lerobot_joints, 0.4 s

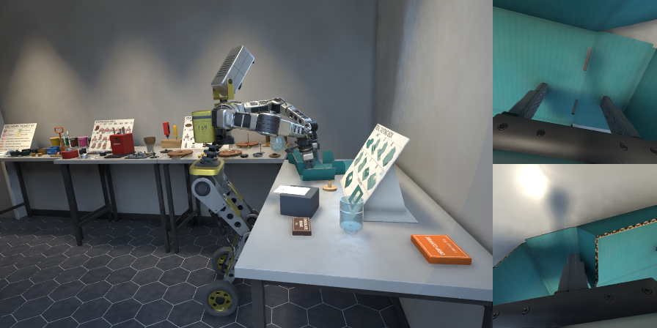R joints 86 49 -102 106 81 -60 58, 457 -165 29, 17 22 -96, -3 98 21, 0. L joints 96 14 -120 74 105 -64 52, 513 79 15, 1 0 -100, 3 100 0, 89. Torso joints 347. Base. Camera 221 -1571 418, -5 97 -23, 100 4 -6
{"right_j1.pos": 85.6, "right_j2.pos": 49.4, "right_j3.pos": -102.0, "right_j4.pos": 106.0, "right_j5.pos": 81.1, "right_j6.pos": -60.4, "right_j7.pos": 58.0, "right_grip.pos": 0, "left_j1.pos": 96.2, "left_j2.pos": 14.5, "left_j3.pos": -120.5, "left_j4.pos": 73.6, "left_j5.pos": 104.7, "left_j6.pos": -64.0, "left_j7.pos": 52.3, "left_grip.pos": 81, "t1.pos": 347.2, "forward.pos": 0.0, "left.pos": 0.0, "turn_left.pos": 0.0}

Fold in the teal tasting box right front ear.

{"right_j1.pos": 84.5, "right_j2.pos": 42.7, "right_j3.pos": -100.0, "right_j4.pos": 99.0, "right_j5.pos": 90.9, "right_j6.pos": -65.2, "right_j7.pos": 54.8, "right_grip.pos": 0, "left_j1.pos": 95.1, "left_j2.pos": 14.4, "left_j3.pos": -120.8, "left_j4.pos": 73.3, "left_j5.pos": 104.5, "left_j6.pos": -63.3, "left_j7.pos": 51.7, "left_grip.pos": 81, "t1.pos": 346.5, "forward.pos": 0.0, "left.pos": 0.1, "turn_left.pos": 0.0}
